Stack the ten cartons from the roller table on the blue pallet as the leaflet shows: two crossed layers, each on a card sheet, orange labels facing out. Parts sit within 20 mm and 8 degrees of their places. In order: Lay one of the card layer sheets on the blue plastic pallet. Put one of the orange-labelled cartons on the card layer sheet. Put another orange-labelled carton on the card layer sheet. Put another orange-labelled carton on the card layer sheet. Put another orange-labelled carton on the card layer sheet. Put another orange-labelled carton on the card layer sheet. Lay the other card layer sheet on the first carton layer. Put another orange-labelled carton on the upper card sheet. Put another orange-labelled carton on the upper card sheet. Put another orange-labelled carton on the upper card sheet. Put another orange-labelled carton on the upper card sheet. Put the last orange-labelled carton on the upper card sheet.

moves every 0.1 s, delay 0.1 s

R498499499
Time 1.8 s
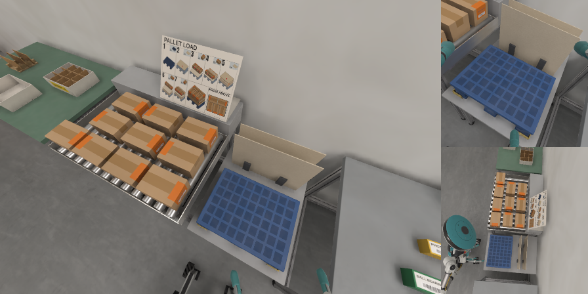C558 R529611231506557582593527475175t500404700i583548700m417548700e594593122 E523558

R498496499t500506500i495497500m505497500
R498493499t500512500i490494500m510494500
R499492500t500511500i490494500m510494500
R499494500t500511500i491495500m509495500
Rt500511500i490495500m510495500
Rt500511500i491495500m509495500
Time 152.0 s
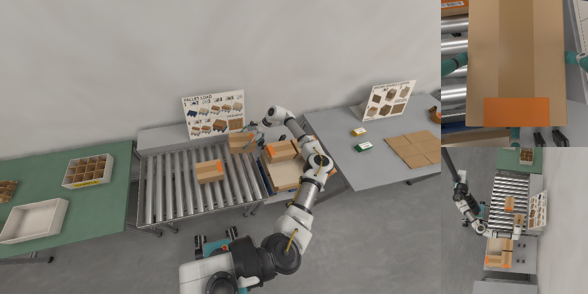C557 R547724407456590500543521588123t500431700i563538700m448532700e610654319 E488557

R553463460499526501500
R557478456499528501500
R559488455499530501500
R560495454499531500500
R560496454499531500500
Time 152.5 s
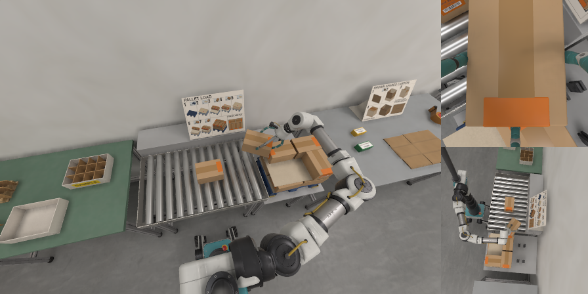C557 R569713393459590516572522565123t500431700i563537700m448532700e628653296 E488557

R560497453499531500500
R560497454500531501500
R560497454500531501500
R559497455500531500500
R557497456499530500500
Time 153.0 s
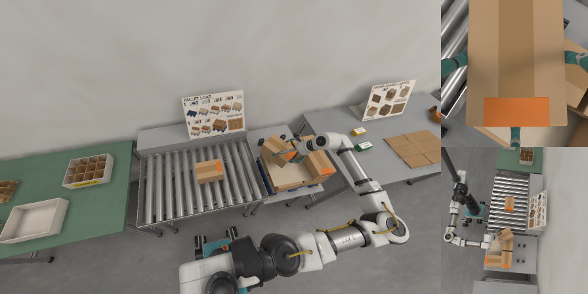C557 R600712373472590534596522519123t500431700i563538700m448532700e640658258 E488557

R555497458499529500500
R548498463500525500500
R539499470500520500500
R527511478500514500500
R518525486500510500500
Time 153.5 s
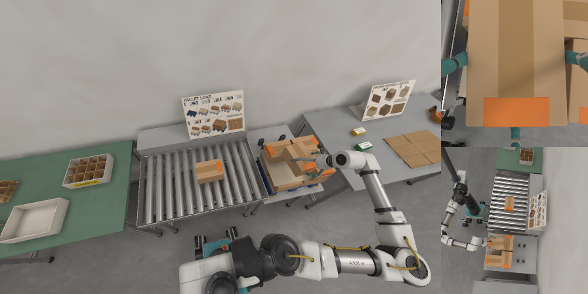C557 R623713358487590541596522481123t500431700i563538700m448532700e640659239 E488557

R509542492
R504551496
R502549501501501499500
R502541504
R501528505
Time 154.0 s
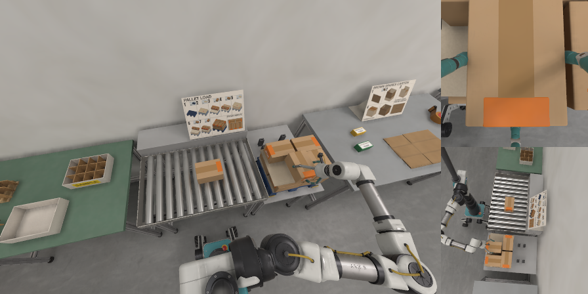C557 R627733356491590542594522474123t500431700i563537700m448532700e640659237 E488557

R501520504t500526500i465476499m533480496
R500510502t500509501i488492501m511493500
Rt500499500i501500500m500501500
Rt500499500i501500500m500501500
Rt500499500i501500500m499501500
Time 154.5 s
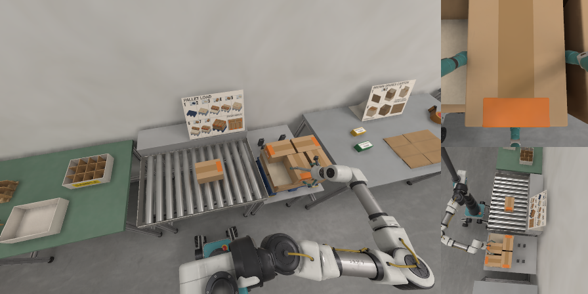C557 R628740358491590542594522474128t500428700i565539700m446533700e641658239 E488557

Rt500499500i501500500
Rt500496500i504502500m494503500
Rt500492500i509504500m485508500
Rm487506500
Rt500498500i502500500m494503500
R499498499500500499500i499499499
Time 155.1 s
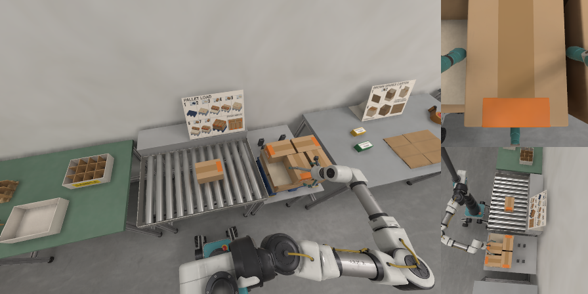C557 R628740358491590543594522474151t500419700i573543700m431540700e641658239 E488557

R498495499501500494500m500499500
R497491499502500488500i499499500
R497488499503500484500i498499500
R498488499503500483500i497498500
R505491500503500487500
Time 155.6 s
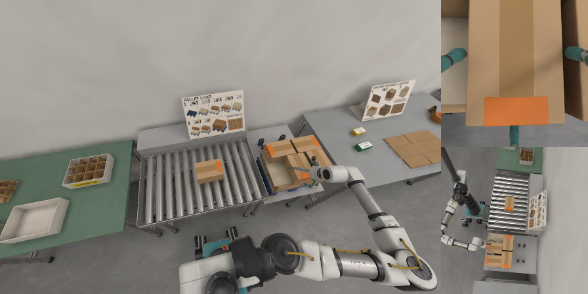C557 R629738358504589545596509474147t500420700i570541700m431540700e641656238 E488557

R511494502
R513497502
R511498502
R506495501t500503501
R502492500
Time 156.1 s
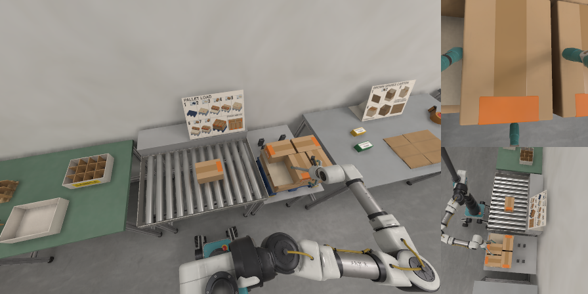C557 R633736359511588547597501475147t500418699i569540700m431540700e641656238 E488557

R499492499500500501500t500504501
Rt500504500
hold
hold
hold
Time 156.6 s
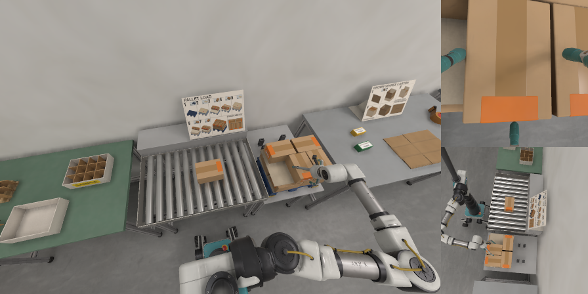C557 R634734359510588547597502475146t500421699i569540700m431540700e641655238 E488557

R500486499t500499501i502501500m498502500
R499473499t500495501i505503500m495503500
R498458499t500495501
R495454498500499500500t500496500e500500497
R490462499500497500500t500499499e500502499
R483475500500495501500
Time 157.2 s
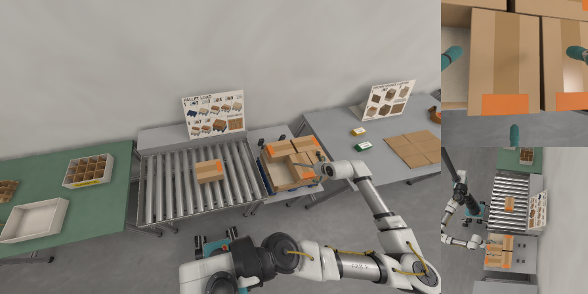C557 R634723359510588547597502475157t500415700i574543700m426543700e641655237 E488557

R470489501499491501500
R458494503499487501500
R443497503498482502500e502502513
R435499503498479503500e502504518
R429500504498478503500
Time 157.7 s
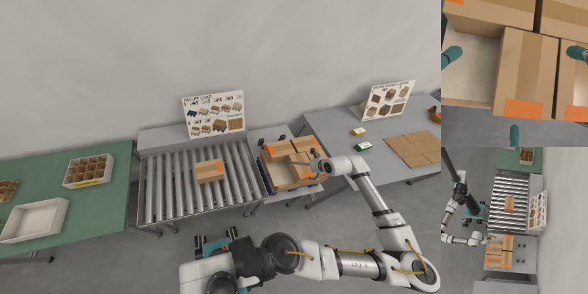C557 R616716360500588547600504494157t500415699i574543700m426543700e641655242 E488557

R427501504498477502500
R427503504497477502500
R427504504496477502500
R427504504496477502500
R427504504497477501500
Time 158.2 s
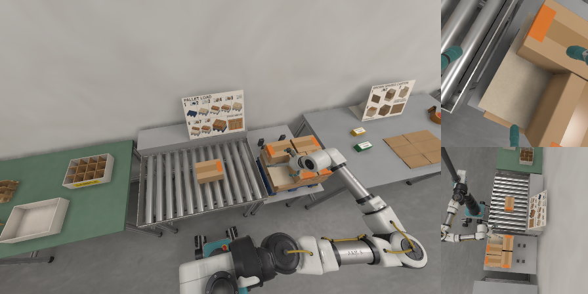C557 R583718362482590539596507528157t500415699i574543700m426543700e641655259 E488557

R427504504497477501500
R426504504497477501500
R426504505497477502500
R426504505497477502500
R427505505496477501500e474505562
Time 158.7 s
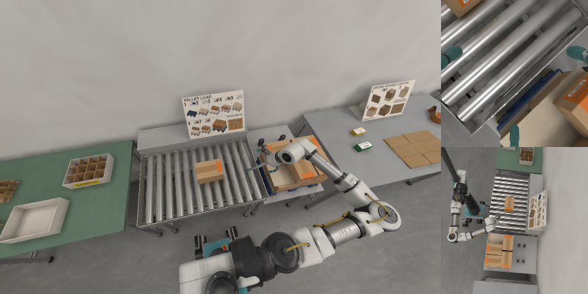C557 R550721363469592526580510559157t500415699i574543700m426543700e635656285 E488557

R426504505497477501500e469502562
R426504505497477501500
R426504505497477501500
R426504504497477501500
R427505504497478502500
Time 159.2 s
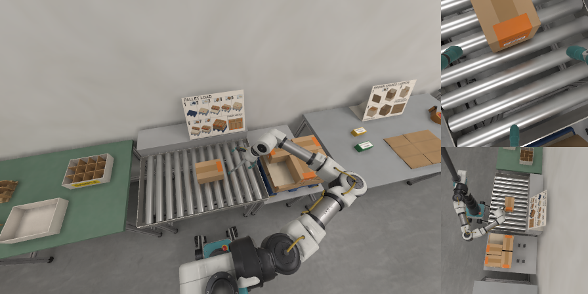C557 R518723364462592508554515583157t500415699i574543700m426543700e617657313 E488557

R432504504497480502500
R440503503498482501500
R453502503499486501500
R467501501499490501500e473503518
R482500500e487501508
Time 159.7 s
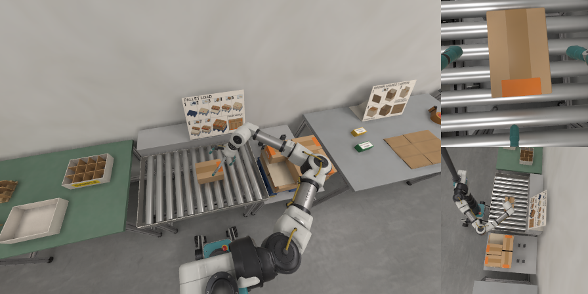C557 R491725364461592493529520594157t500415699i574543700m426543700e598660329 E488557

Re495500503
hold
hold
hold
hold
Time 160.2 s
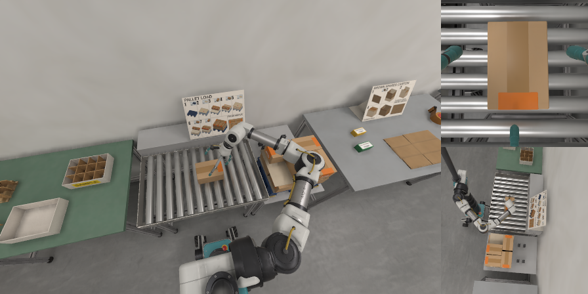C557 R489725365460591491526520594157t500415699i574543700m426543700e596660330 E488557

hold
hold
R500500499
hold
R499500499500499500500
R499499499
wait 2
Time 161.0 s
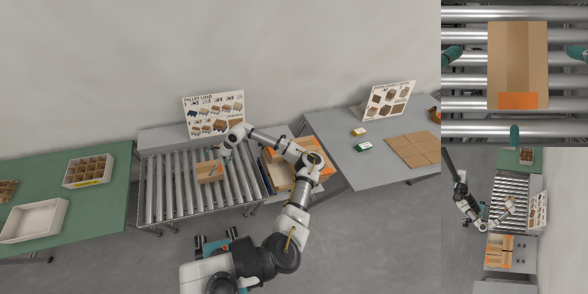C557 R489725365460591491525521594157t500415699i574543700m426543700e596660330 E488557

R498509501
R498521504
R498534504
R498540502
R499541500
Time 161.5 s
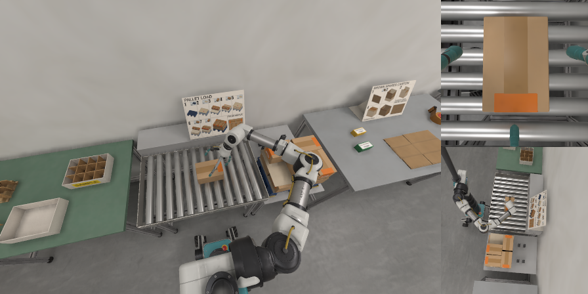C557 R488734366460591490525521594157t500415699i574543700m426543700e595665331 E488557

R499537499t500503500i498499500m501499500
R500530499501500500500t500506500i496498500m503498500
R500523498i496498500m503498500e499508499
R499513498t500503500i496498500m503498500
Ri499499500m500500499
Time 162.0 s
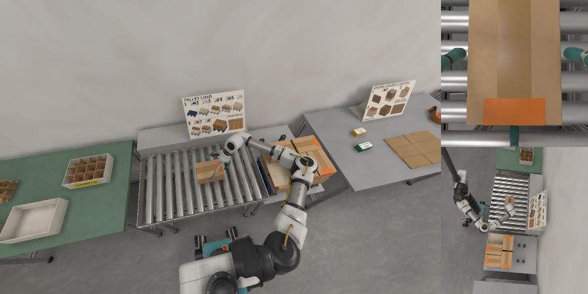C557 R488748366460591491525520595148t500421699i570541700m429541700e594670330 E488557

R499500499t500507501i493496501m506497501
Rt500503500i498499500m501500500
Rt500506500i495497500m505497500
Rt500499499i502500499m508495499
Rt500498500m509495500
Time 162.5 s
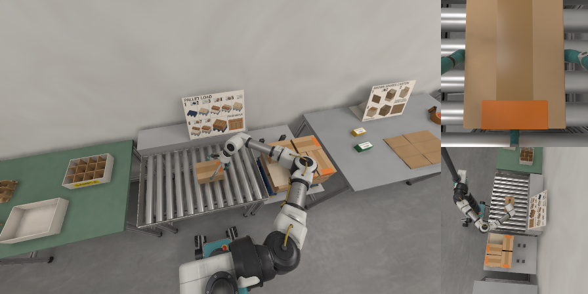C557 R488749366460591491525520595137t500425699i565538700m435537700e594670331 E488557

Rm510494500
Rt500508501i492495502
Rt500524501i472485502m523487500
Rt500537499i456475498m538478496
R499497499t500540499i451470496m545474494
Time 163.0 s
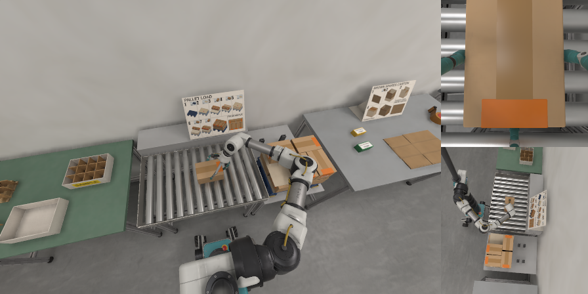C557 R488749366460591491525520595126t500428699i563538700m446532700e594670331 E488557

R499489499m544474493
R499479499i453468496m544474493
R499471499
R500469498i454468496
R499478499
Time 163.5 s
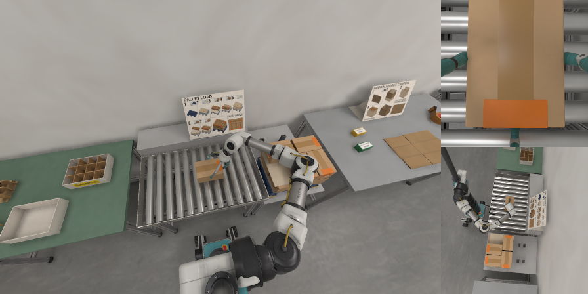C557 R488743366461592491525520595123t500430699i561538700m447531700e595667330 E488557

R499488499
hold
hold
hold
R509494497500503501500i455467495m544475493
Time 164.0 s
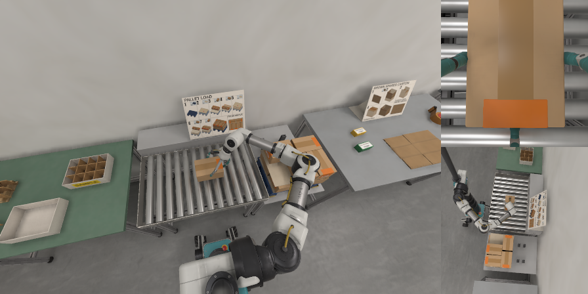C557 R488739366461592491525520595123t500430699i561538700m447531700e595666331 E488557

R519491495500508501500
R535487492500514501500
R546483488500519501500
R557480486499523500500
R564478485499526500500e555484448
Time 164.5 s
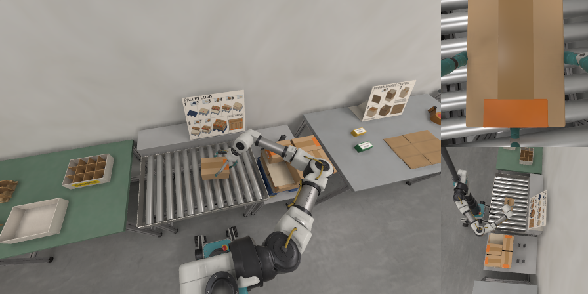C557 R501735364459591499542520589123t500430699i562537700m448532700e606664323 E488557

R567477484499528500500
R568476484500529500500
R568477484500528500500
R567476484500528500500
R567477485499528500500
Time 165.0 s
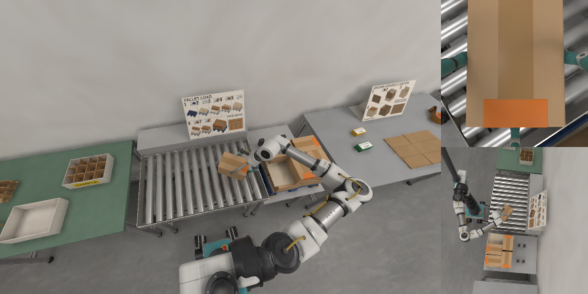C557 R534725359463591517578520559123t500430699i562537700m448532700e631657293 E488557

R567476484499529500500
R567476485500529500500
R567477485500529500500
R567477485500528500500e512500437
R567479485500528500500
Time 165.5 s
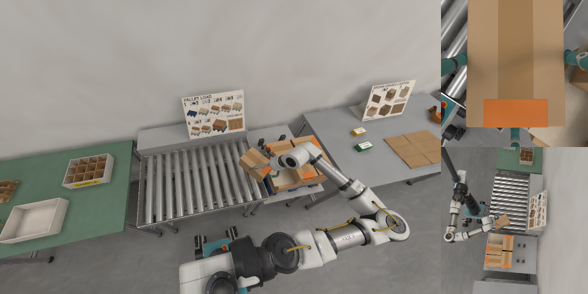C557 R562717355473591530595521524123t500430699i562537700m448532700e639655269 E488557

R565484486500528500500
R562490486500527499500
R553494488500524499500e500503460
R543499491500519499500e499501469
R529512494500513500500e499501477
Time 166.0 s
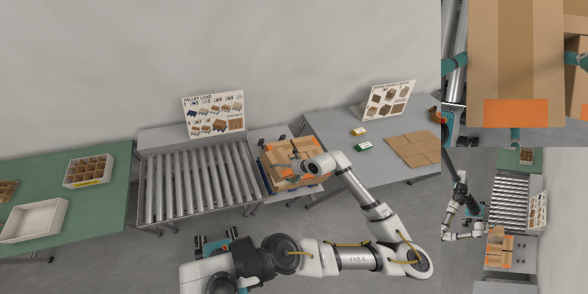C557 R592712350488592538596520482123t500430699i562537700m448532700e641655244 E488557

R519529495500508500500e498500485
R510544497500505500500e499501491
R504551499e500501496
R502547502
R501539504i455467495
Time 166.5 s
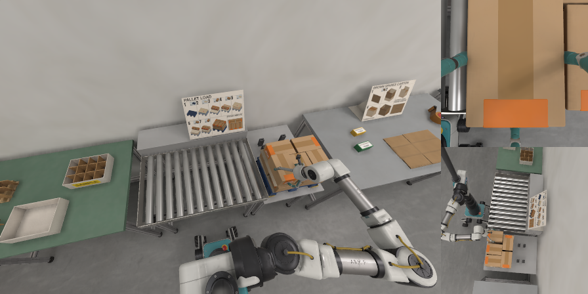C557 R598731350491592538594520474123t500430699i562537700m448532700e641656242 E488557

R501527505
R501519503501500499500t500528500i466475498m533481496
R500509501t500509501i488492501m511494500
Rt500499500i500501500m499500500
R499499499t500499500i500501500m499500500
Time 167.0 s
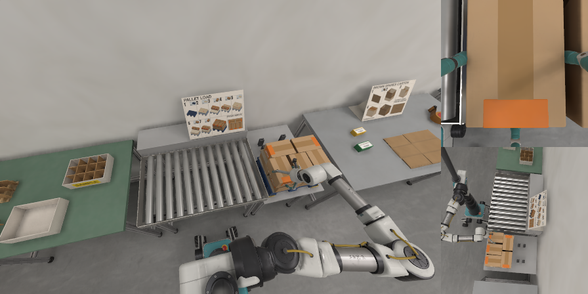C557 R599740352492592539594520474125t500429699i563538700m447533700e641655245 E488557

Rt500499500i501500500m499500500
Rt500499500m499500500
R499499499t500496500i504501500m494503500
Rt500492500i509503500m485508500
Rm488506500
Rt500498501i504501500
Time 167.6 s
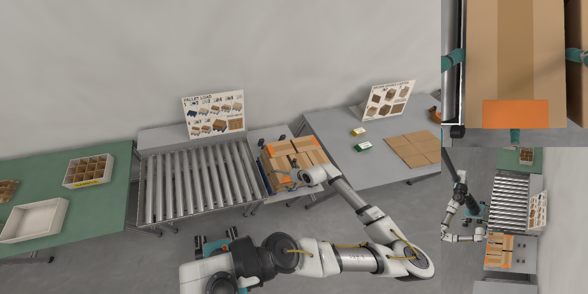C557 R599740352492592539595520474146t500420699i570541700m434539700e641655245 E488557

R499498499501500499500
R498495499502500494500t500502500i502502499
R497492499503500488500i503502499
R497489499503500484500
R499488499503500483500i502502499
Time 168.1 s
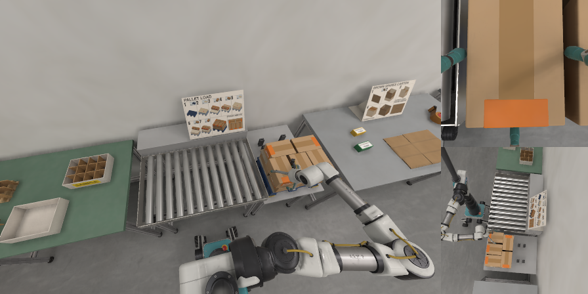C557 R599738352502591542596510475149t500421699i573542699m431540700e641655247 E488557

R505490500503500487500i498499500
R510494501i496498500
R513497502i496498500e500502494
R512498502e500503493
R507495501t500503501
